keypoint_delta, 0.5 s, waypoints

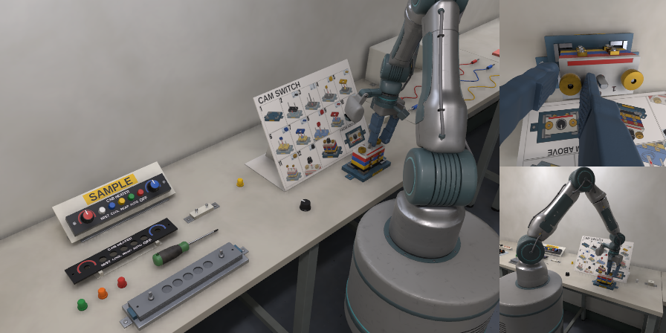R 396 864 1314, -12 99 -5, -92 -13 -37, 29. Base. Camera 956, 0 59 81, 100 0 0

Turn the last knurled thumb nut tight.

R498500501484500510575499449 B500500500
